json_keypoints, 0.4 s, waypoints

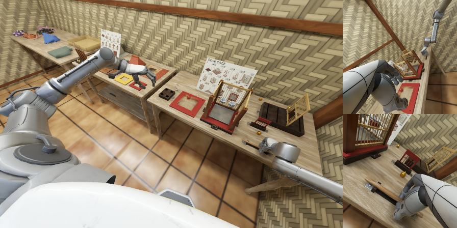R 599 -437 11, 0 0 -100, 96 -28 0, 0, tips 18 41 122, 19 63 123, 7 48 68, -11 46 60. L 620 326 327, 15 -31 -94, -40 85 -34, 44, tips 14 -20 134, 25 -81 136, 6 -81 135, -11 -82 131. Base. Camera 129 24 735, 61 20 -77, 31 -95 0
{"right": {"points": [599.5, -436.7, 130.9, 589.8, -434.0, 10.9, 609.1, -439.5, 10.9], "thumb": [18.1, 40.7, 121.6], "index": [18.8, 63.4, 122.9], "middle": [7.1, 48.4, 67.8], "ring": [-11.0, 46.2, 60.1]}, "left": {"points": [603.0, 363.6, 439.3, 607.7, 353.6, 315.5, 633.3, 299.1, 337.6], "thumb": [13.6, -20.5, 133.9], "index": [24.9, -80.5, 135.6], "middle": [6.4, -81.1, 135.4], "ring": [-11.1, -81.7, 131.2]}, "base": [0.0, 0.0, 0.000]}

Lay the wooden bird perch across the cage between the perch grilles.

{"right": {"points": [600.4, -436.9, 185.5, 590.7, -434.2, 65.5, 609.9, -439.8, 65.5], "thumb": [17.9, 47.0, 119.7], "index": [19.7, 57.4, 120.2], "middle": [7.1, 48.1, 68.2], "ring": [-11.0, 45.9, 60.7]}, "left": {"points": [603.4, 363.8, 439.4, 607.5, 354.1, 315.5, 633.1, 298.9, 337.6], "thumb": [13.8, -21.0, 134.0], "index": [24.9, -81.3, 135.3], "middle": [6.4, -81.2, 135.5], "ring": [-11.1, -82.4, 131.1]}, "base": [-0.3, 0.2, 0.000]}
